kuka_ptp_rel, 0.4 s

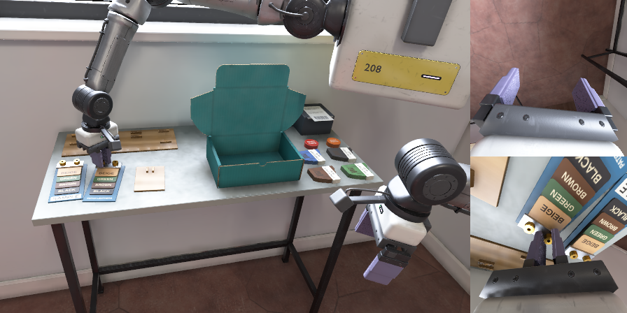R joints 1 98 -62 85 115 -31 -92, 210 -710 838, 0 0 -100, 93 -37 0, 14. L joints 54 14 -68 104 -122 99 -7, 442 -36 963, 2 -16 -99, -100 -9 0, 94. Torso joints 399. Base. Camera 900 -199 1395, -82 -16 -54, -25 97 8

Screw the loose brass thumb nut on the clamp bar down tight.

R: PTP_REL {A1 -3.28, A2 0.41, A3 2.62, A4 0.19, A5 0.58, A6 0.66, A7 48.74}
R: GRIP(0.1)
